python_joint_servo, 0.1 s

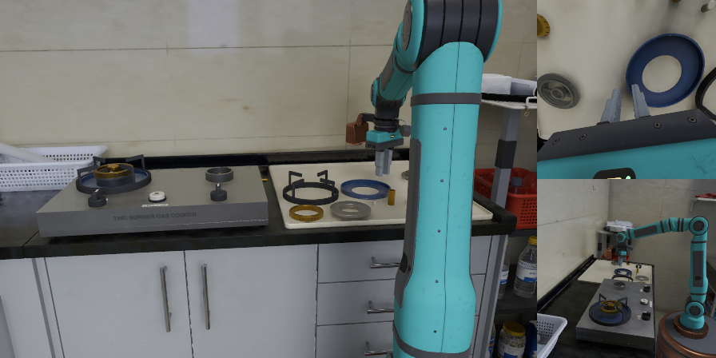R joints 13 4 106 0 69 -43, 666 -138 52, 0 0 -100, -50 87 0, 20. Camera -461 302 402, 95 -9 -30, -10 -99 -2
arm.servo_j([0.224, 0.074, 1.857, -0.001, 1.206, -0.746])
arm.gripper.move(0.020)

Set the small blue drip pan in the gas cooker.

arm.servo_j([0.225, 0.077, 1.867, -0.001, 1.193, -0.747])
